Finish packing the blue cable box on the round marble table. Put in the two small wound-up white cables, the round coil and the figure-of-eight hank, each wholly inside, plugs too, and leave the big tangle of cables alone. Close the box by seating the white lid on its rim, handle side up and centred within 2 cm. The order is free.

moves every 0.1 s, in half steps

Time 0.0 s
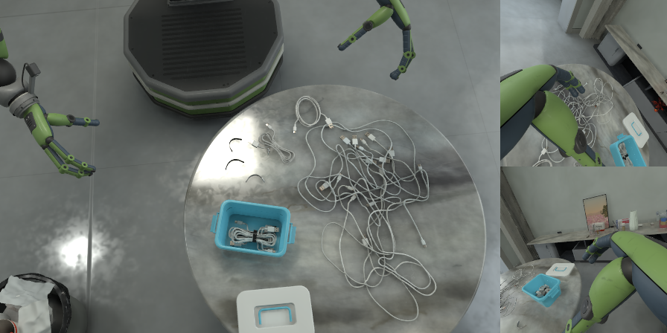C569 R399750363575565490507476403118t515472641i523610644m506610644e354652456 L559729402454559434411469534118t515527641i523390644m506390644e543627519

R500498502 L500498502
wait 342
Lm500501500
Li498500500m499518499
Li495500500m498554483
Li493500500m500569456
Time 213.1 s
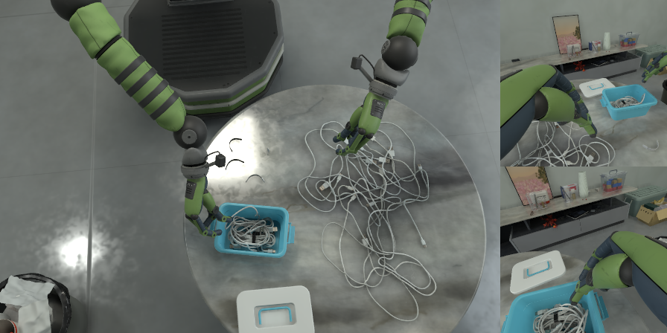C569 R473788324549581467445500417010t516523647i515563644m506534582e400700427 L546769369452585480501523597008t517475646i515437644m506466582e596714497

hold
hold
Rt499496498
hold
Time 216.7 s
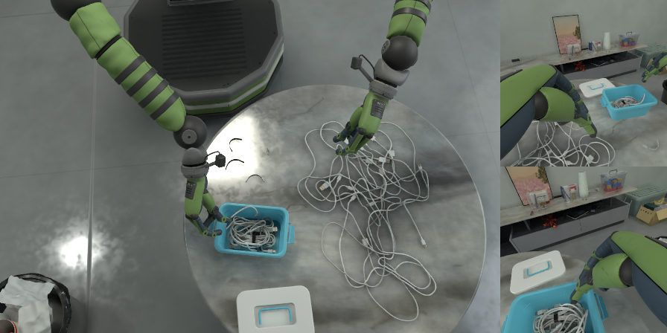C569 R473788324549581467445500417008t517525647i515563644m506534583e400700427 L546769369452585480501523597008t517475646i515437644m506466582e596714497

hold
hold
hold
hold
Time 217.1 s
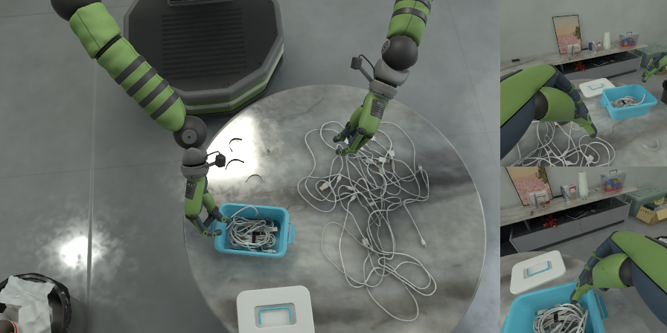C569 R473788324549581467445500417008t517525647i515563644m506534583e400700427 L546769369452585480501523597008t517475646i515437644m506466582e596714497

hold
hold
hold
hold
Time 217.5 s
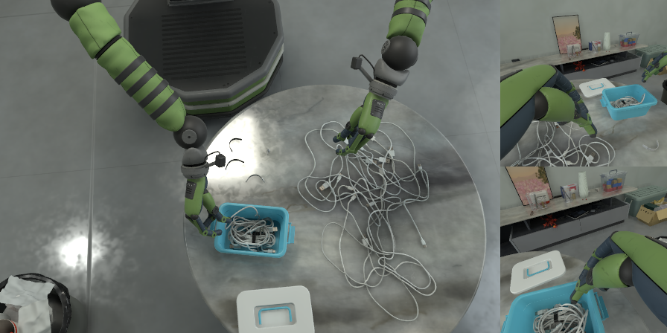C569 R473788324549581467445500417008t517525647i515563644m506534583e400700427 L546769369452585480501523597008t517475646i515437644m506466582e596714497

hold
hold
hold
hold
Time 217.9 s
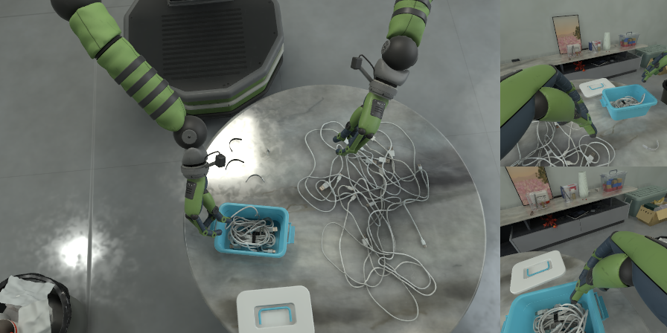C569 R473788324549581467445500417008t517525647i515563644m506534583e400700427 L546769369452585480501523597008t517475646i515437644m506466582e596714497

hold
hold
hold
hold
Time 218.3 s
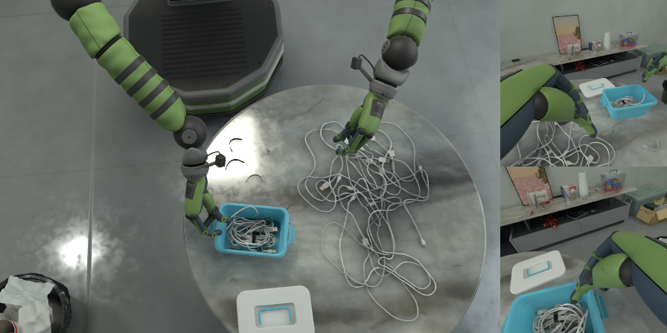C569 R473788324549581467445500417008t517525647i515563644m506534583e400700427 L546769369452585480501523597008t517475646i515437644m506466582e596714497

hold
hold
hold
hold
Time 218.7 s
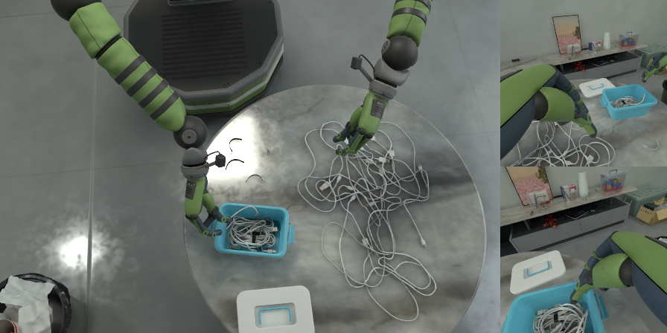C569 R473788324549581467445500417008t517525647i515563644m506534583e400700427 L546769369452585480501523597008t517475646i515437644m506466582e596714497

hold
hold
Rt499496498
Rt505500499i500510502m500500504
